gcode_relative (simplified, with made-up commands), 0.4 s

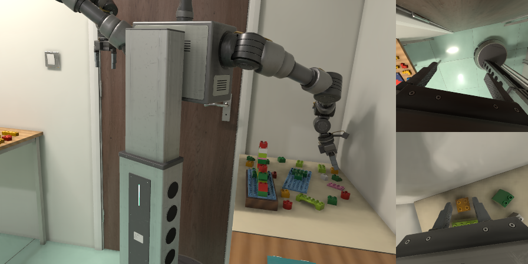R 595 -523 37, 14 -40 -91, -95 -32 0, 47. L 140 545 426, 0 0 -100, 0 -100 0, 110. Base. Camera -896 -687 496, 82 52 -24, 55 -84 6

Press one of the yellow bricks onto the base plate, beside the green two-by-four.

T1 G91 G1 X0.1 Y0.0 Z-11.3
